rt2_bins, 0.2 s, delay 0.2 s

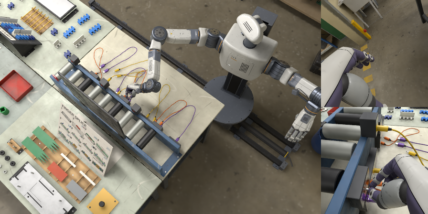R 639 -498 127, 57 -17 -80, -29 -96 0, 0, tips 15 43 122, 16 57 125, 6 44 71, -10 41 63, -21 39 57. L 448 400 418, 0 0 -100, -100 0 0, 96, tips 15 12 123, 21 -106 124, 4 -106 125, -13 -107 122, -28 -104 102. Base. Camera 1171 133 1880, -31 -22 -93, -52 85 -3

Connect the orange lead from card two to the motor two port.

0 126 128 131 128 128 128 255 127 125 128 127 132 128 128 128 128 128 128 128 128 128 128 128 128 128 128 128 128 0 128 128 128 128 128 128 128 128 128 128 128 128 128 128 128 128 128 128
